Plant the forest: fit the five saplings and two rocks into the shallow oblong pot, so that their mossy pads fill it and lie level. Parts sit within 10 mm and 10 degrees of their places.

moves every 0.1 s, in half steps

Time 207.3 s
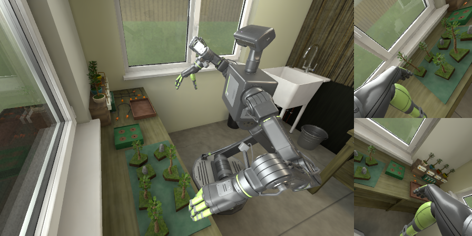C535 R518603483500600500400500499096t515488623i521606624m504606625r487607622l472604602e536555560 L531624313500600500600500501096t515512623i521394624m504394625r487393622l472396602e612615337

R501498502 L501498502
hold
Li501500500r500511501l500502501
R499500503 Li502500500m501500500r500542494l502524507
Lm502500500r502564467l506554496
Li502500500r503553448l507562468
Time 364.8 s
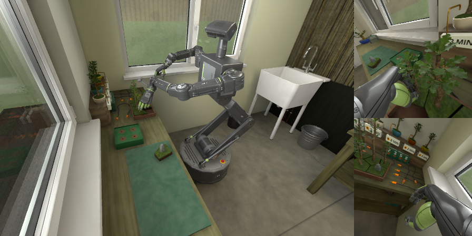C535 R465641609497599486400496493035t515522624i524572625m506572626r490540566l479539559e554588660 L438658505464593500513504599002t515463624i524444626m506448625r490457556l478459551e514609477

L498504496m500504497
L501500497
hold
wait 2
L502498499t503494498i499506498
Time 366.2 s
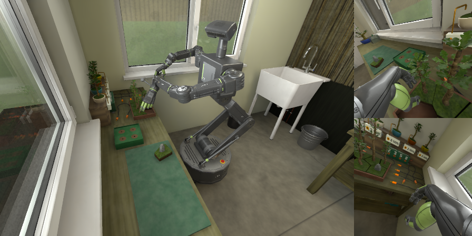C535 R465641609497599486400496493035t515522624i524572625m506572626r490540566l479539559e554588660 L445656504464593500513505599028t515475624i523429625m507434625r490460561l478461555e515610471

L525482496l501501504e499484480
L514488497r500500502l500499503
L506496499i500501500r500500502l500500501
Ll500500501
hold
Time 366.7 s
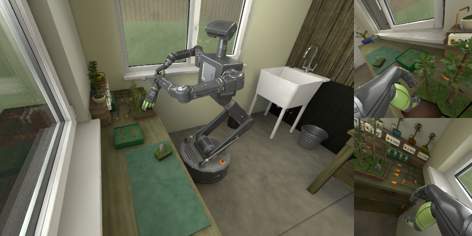C535 R465641609497599486400496493035t515522624i524572625m506572626r490540566l479539559e554588660 L447654503464593500513505599027t515474624i524432625m507433625r490461565l478461559e515608468

L501496497t500507500i500493500m499493500r500499501
L504490495501506502500t500510500i500490500m499489500
L510482488501512502500
L513472468502520504500
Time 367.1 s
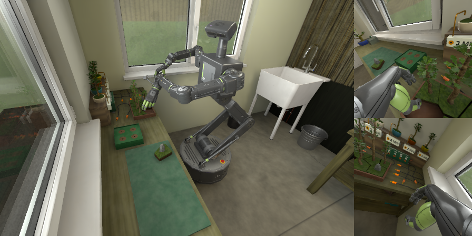C535 R465641609497599486400496493035t515522624i524572625m506572626r490540566l479539559e554588660 L448652502463593502517505598044t515482624i524424625m506423625r490460566l478461560e515608465

L516464449502528504500
L515458426504534503500
L512456412504536503500e543472382
L508460405505536504500e557470381
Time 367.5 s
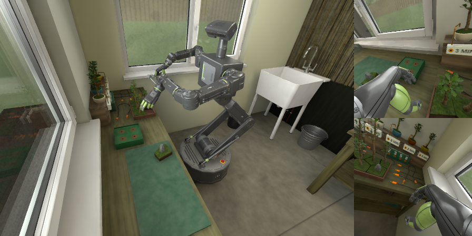C535 R465641608497599486400496493035t515522624i524572625m506572626r490540566l479539559e554588660 L451643485462591515543503590047t515484624i524422625m506422625r490460566l478461560e522603442

L508464400505536504500e568474389
L509468398504534503500e579480397
L508468396504534503500e586480407
L512472394505536504500
